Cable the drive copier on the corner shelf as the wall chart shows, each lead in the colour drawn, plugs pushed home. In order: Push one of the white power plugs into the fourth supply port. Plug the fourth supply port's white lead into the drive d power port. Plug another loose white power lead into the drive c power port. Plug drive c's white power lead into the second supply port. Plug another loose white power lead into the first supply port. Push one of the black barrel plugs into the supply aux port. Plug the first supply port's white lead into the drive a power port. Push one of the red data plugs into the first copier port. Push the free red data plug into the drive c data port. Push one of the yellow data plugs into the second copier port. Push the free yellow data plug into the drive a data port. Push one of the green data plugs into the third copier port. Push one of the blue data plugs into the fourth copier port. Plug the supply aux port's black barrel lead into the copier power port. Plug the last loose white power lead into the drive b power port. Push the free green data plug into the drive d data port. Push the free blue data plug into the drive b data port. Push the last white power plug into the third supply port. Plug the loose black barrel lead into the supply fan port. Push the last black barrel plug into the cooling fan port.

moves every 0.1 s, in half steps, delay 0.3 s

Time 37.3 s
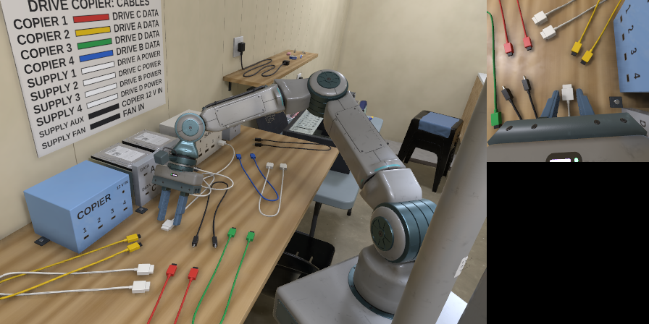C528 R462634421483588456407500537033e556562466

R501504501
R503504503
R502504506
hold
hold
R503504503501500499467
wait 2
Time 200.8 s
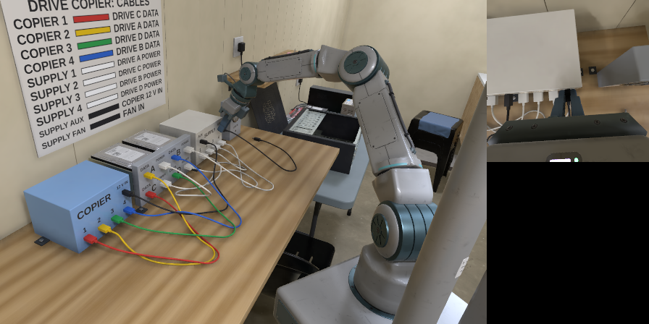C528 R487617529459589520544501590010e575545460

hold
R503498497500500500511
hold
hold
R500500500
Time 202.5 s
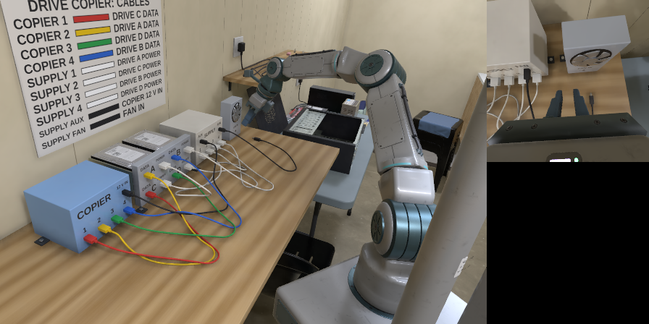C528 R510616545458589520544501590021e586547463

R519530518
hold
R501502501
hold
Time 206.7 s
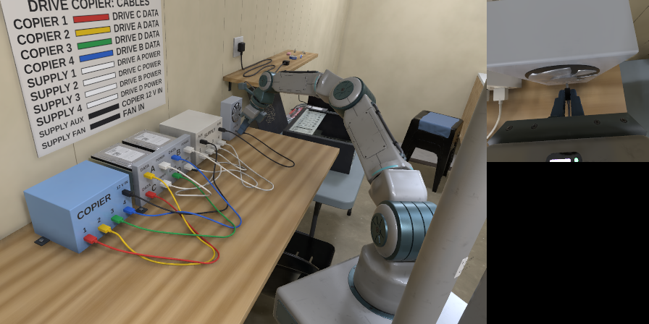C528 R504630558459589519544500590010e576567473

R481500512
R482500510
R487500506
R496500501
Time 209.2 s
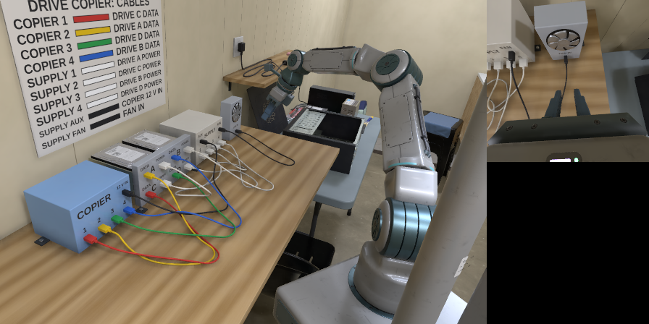C528 R528609547460589520544500590024e597545461

R504500499
R500502500
hold
hold
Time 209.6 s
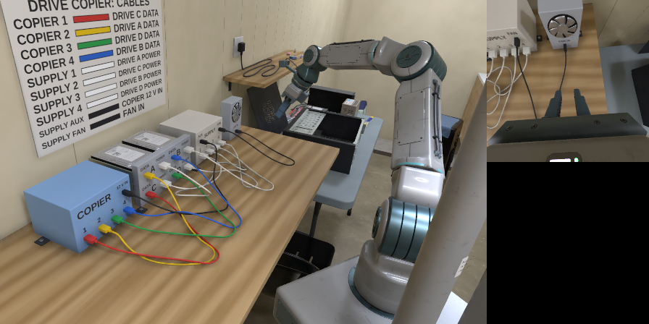C528 R537605542460589520544500590024e604540455

hold
hold
hold
hold
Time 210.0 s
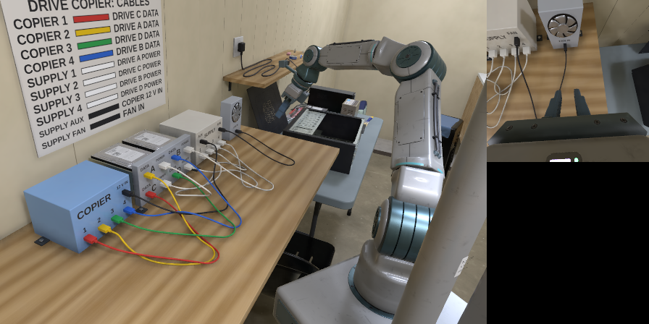C528 R537605542460590519544500590024e604540455

hold
hold
hold
hold
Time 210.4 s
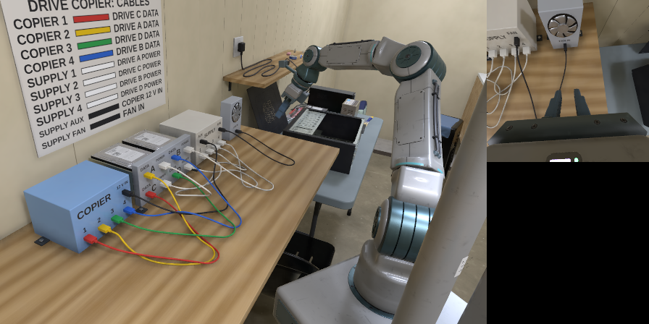C528 R537605542460590519544500590024e604540455

done
